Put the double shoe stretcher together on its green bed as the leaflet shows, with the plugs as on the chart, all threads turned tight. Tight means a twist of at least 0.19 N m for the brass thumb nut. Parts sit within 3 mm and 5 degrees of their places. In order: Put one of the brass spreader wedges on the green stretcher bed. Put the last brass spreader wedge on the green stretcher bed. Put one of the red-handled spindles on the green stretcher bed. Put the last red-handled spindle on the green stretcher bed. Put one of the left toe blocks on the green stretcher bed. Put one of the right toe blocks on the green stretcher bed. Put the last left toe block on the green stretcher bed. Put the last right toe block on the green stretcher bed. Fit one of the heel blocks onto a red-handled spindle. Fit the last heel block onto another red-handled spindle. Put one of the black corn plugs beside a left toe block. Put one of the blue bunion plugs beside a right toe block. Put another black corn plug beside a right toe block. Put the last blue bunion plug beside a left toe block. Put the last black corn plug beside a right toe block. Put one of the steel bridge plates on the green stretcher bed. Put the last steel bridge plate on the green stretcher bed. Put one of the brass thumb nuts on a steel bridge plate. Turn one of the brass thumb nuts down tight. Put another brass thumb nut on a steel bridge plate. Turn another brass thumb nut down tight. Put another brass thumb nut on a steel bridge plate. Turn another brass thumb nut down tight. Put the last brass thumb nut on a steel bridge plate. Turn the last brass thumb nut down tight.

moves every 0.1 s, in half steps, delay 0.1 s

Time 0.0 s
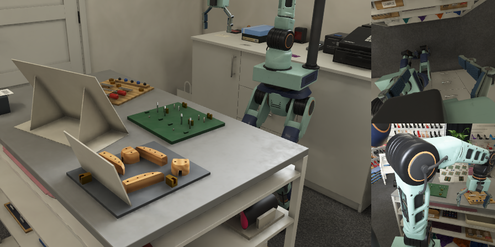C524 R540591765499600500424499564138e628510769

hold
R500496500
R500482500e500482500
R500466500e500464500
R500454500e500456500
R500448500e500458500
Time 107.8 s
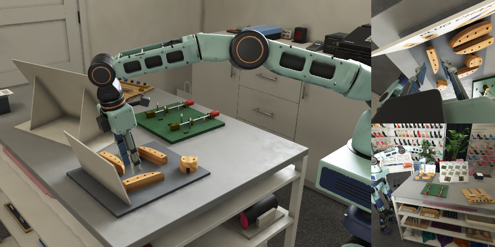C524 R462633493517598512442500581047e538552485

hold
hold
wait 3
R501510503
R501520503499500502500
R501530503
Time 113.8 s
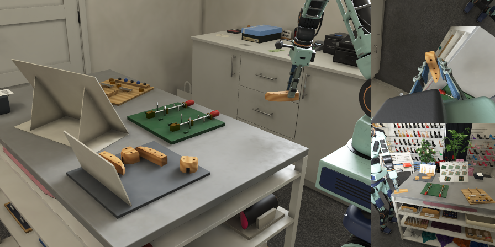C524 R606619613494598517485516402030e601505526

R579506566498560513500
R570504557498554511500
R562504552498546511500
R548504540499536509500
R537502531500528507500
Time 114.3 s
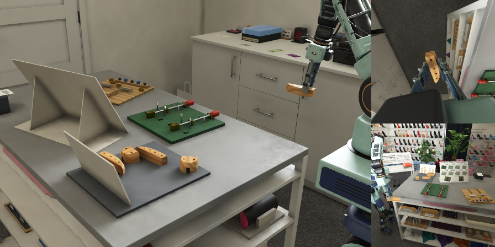C524 R626620630491598517435507424030e607517541

R525500521499520504500
R514500511499512502500
R506500506
hold
R502500501502500501500
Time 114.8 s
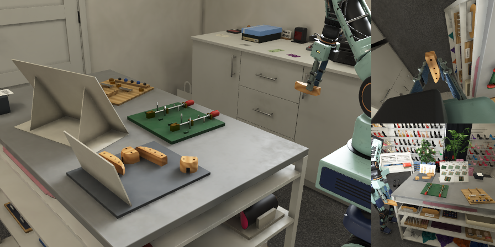C524 R632621636490598518423504436030e610521546

hold
hold
hold
B500497500
B500492500
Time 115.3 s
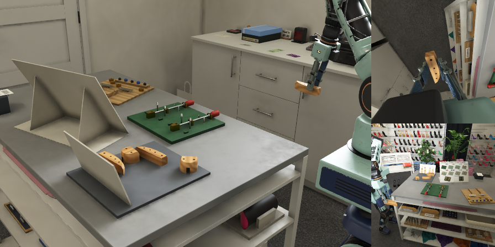C524 R632621636489598519423504436030e610521546

B501486500
B501481501
B501477501
B501473501
B502470500
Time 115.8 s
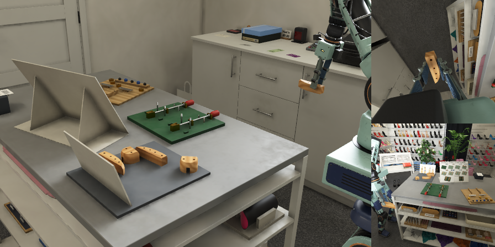C524 R639621642489598519423504436030e616521551

B502467500
B502464501
B502464501
B502465501
B501465501
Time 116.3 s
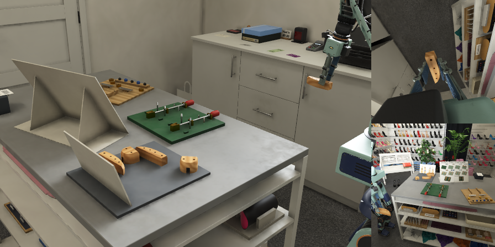C524 R652621656489598518423504436030e629521564

B501467501
B502470500
B502473500
R498500499 B501477501
B501482501
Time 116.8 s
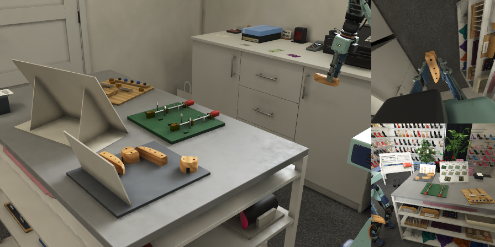C524 R663621668489598518423504436030e641521577

B501487500
B500493500
hold
B500498503
B500496507
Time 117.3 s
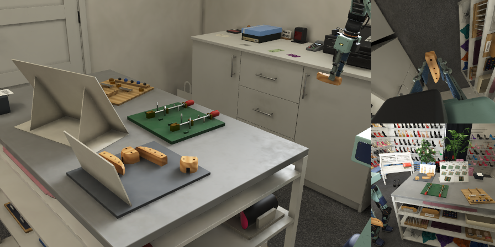C524 R667621671489598518424504436030e645521581

B501493512
B501490517
B501487521
B501485525
B501483530
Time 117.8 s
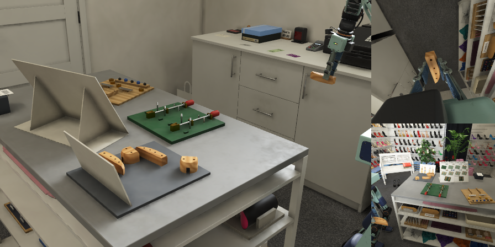C524 R660621674488598518428504431030e644521583

B502481534
B502479537
B502476541
B502474545
B503472549
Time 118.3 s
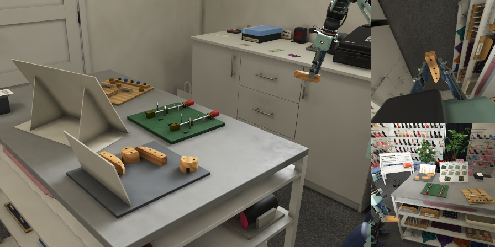C524 R644621681486598516438504422030e641521588

B503470552
B503469554
B504467557
B504466559
B504465562
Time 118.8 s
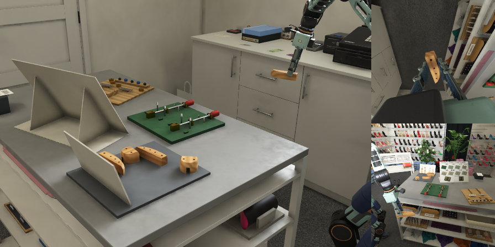C524 R619621686483598513455504411030e636521594

B504464564
B505462566
B505461568
B505461568
B504461567
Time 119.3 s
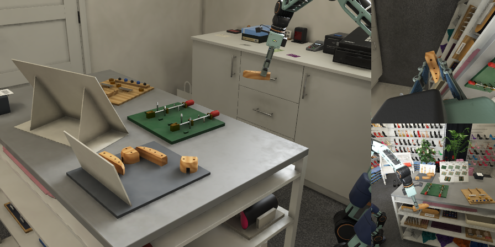C524 R588621686480598508479504402030e627521601

B504461568
B505461570
B505461570
B505460569
B505461568
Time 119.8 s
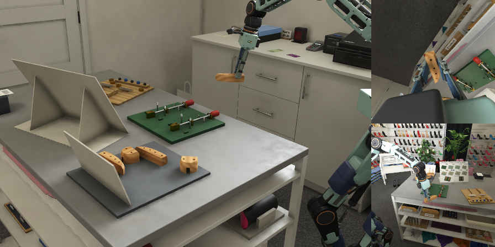C524 R560621678479598503502504400030e617521605

B505462567
B504463564
B504463564
B504465562
B504466560
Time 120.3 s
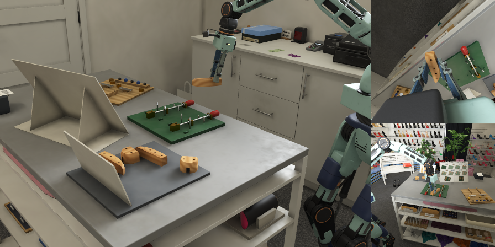C524 R530621661479598497529504405030e606521606

B504467558
B503469553
B503471551
B503473548
B502475544
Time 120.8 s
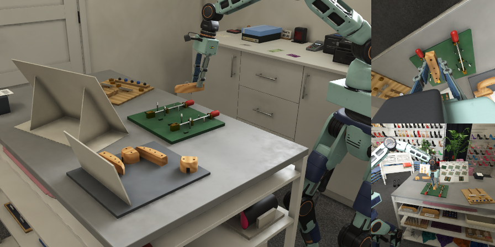C524 R511621643480598493549504413030e597521605

B502476542
B502478537
B502481533
B501484529
B501486525
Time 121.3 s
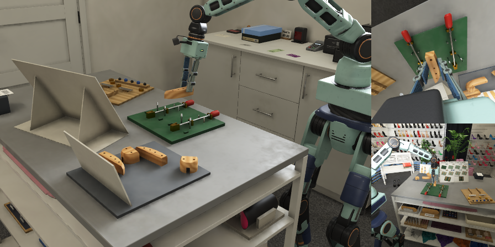C524 R501621629481598490561504421030e590521603

B501488521
B501491516
B500493511
B500496506
hold
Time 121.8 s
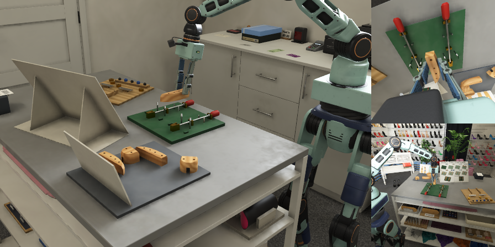C524 R497621622482598489566504425030e587521602

hold
R498500499
R491502503
R480504506
R460506507500502500500
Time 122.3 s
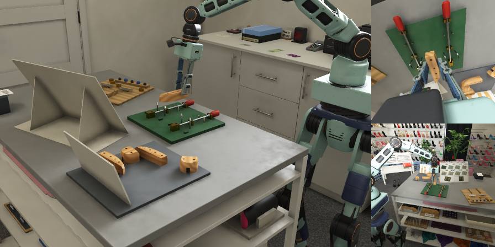C524 R495621622482598489566504425030e587522602

R441510510500504500500
R430516512499506502500
R430520512
R447524511501502503500
R464526508
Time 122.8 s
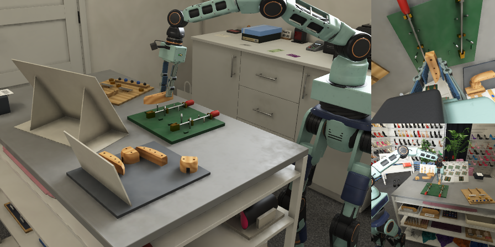C524 R479625625482598490564503423030e576537608

R479520503
R492512502
R499506502
hold
hold
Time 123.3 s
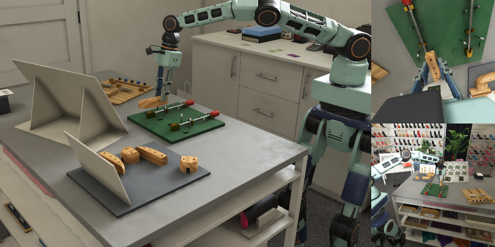C524 R476629625481598490563504423030e573544611

hold
R500500500
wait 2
R501502498
R505504496502500501500
R506508494
R502508497
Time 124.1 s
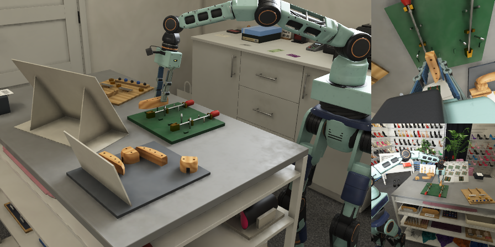C524 R476630625481598490563505423030e573544610

R500508500
R500508500
R500506500
R500506500
R500504500
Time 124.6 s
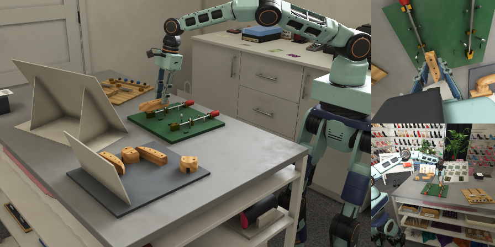C524 R476632625481598491563505423030e573544609

R500506500
R500500500
hold
hold
hold
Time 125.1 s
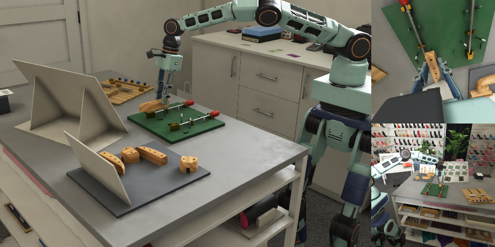C524 R477632625481598491563505423030e573544609

hold
hold
R499496502500498500500
R499492502
R500492500
hold
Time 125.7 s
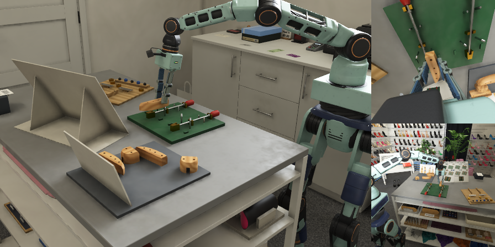C524 R476631625481598490564505423030e573544610

hold
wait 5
R500502500499500502500
R500504500
R500504500
R500506500
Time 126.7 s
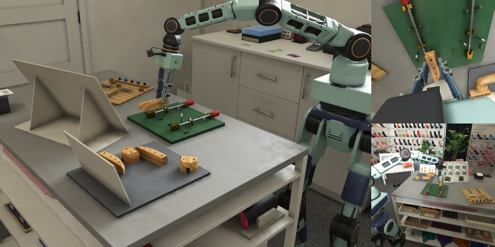C524 R476631625480598490564505423030e573543610

R500506500
R500500500
hold
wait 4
R502496501
R502494501
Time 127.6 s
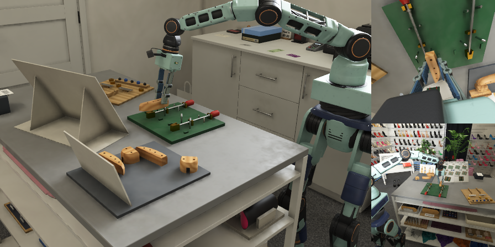C524 R476632625480598490564505423030e573544610

R500494500
hold
hold
hold
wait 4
R498502499501500498500
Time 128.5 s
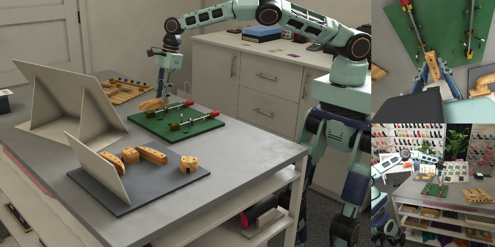C524 R476631625480598490564505423030e573543610

hold
R499504502
R499504502
R500504500
R499504497
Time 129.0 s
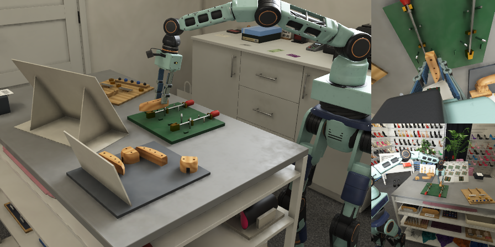C524 R476632625481598491564505423030e573545610

R499506497
R500500500
hold
hold
hold
hold
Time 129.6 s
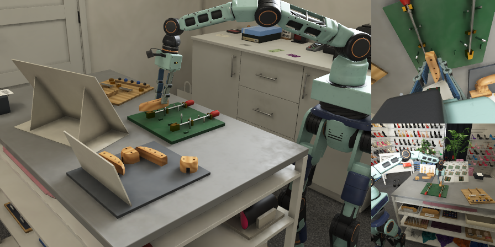C524 R476632625481598491564505423030e573544610

hold
R498498499
R499494497498500499500
R501494498
R502496501497502501500
hold
R500498500498500499500
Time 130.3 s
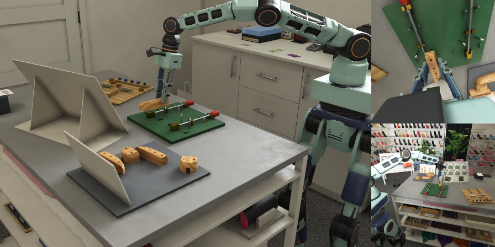C524 R476631625481598489563504423030e573544610

hold
hold
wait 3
R502502501
R503502502501500503500
R503504502
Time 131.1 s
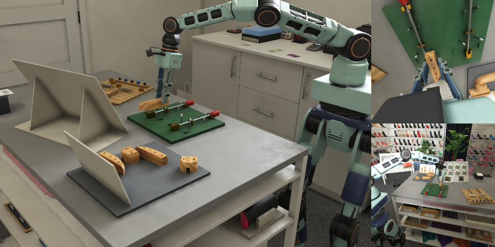C524 R476631625482598489564503423030e573545611

R502504501
R500506500
R500506500
R500504500
R500504500
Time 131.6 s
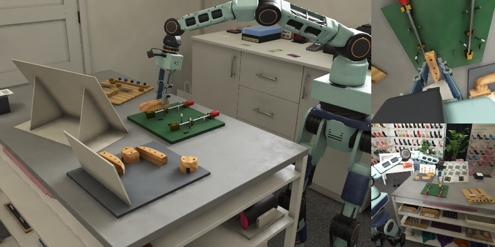C524 R477632625481598489564504423030e573544610

R499504502
R500504500
R500506500
R500506500
R500506500
